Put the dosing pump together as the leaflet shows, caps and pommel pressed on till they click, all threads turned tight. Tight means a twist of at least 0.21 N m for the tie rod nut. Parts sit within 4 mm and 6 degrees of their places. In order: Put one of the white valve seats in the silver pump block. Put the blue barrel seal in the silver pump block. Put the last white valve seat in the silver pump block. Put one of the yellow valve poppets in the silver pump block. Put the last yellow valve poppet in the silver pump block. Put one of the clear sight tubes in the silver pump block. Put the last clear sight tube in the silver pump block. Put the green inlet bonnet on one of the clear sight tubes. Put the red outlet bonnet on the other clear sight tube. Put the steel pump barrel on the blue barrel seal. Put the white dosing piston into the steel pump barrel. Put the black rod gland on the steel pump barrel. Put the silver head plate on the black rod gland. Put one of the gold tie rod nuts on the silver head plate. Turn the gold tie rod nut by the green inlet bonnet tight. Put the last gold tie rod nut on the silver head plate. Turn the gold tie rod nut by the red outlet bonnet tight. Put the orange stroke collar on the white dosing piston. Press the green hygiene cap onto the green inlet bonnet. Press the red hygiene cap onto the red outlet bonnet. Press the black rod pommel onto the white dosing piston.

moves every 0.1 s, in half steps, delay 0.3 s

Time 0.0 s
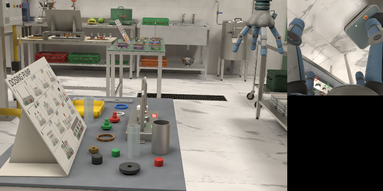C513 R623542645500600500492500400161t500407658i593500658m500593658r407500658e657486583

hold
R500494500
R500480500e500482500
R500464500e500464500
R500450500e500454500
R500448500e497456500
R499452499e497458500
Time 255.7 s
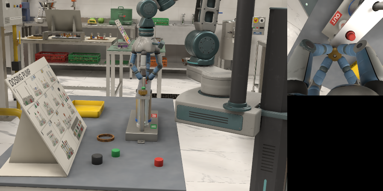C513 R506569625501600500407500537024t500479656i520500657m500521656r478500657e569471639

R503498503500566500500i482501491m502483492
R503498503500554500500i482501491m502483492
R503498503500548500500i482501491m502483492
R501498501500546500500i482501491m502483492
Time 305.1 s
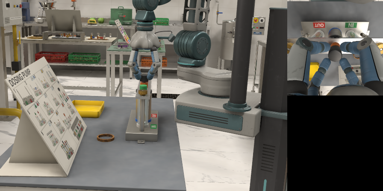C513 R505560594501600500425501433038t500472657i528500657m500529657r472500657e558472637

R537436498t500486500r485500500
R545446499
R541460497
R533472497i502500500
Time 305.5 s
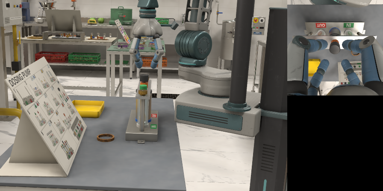C513 R509547594501600500425501433063t500458658i540500658m500540658r460500658e563472641

R526480498
R513492499
R503498500
hold
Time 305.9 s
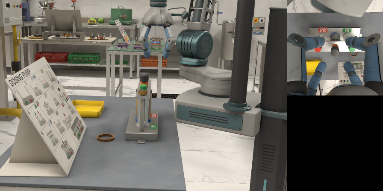C513 R516540594501600500425501433069t500456658i544500657m500544657r455500658e566473646

hold
hold
hold
hold
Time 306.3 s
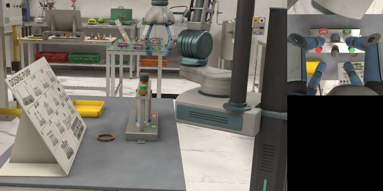C513 R517540594501600500425501433070t500456658i544500657m500544657r455500658e566473646

hold
hold
hold
hold
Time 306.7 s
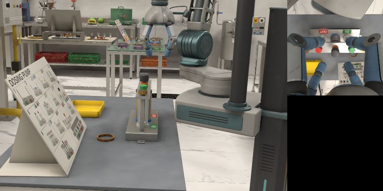C513 R517540594501600500425501433070t500456658i544500657m500544657r455500658e566473646

hold
hold
hold
hold
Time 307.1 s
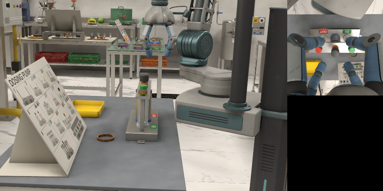C513 R517540594501600500425501433070t500456658i544500657m500544657r455500658e566473645

done
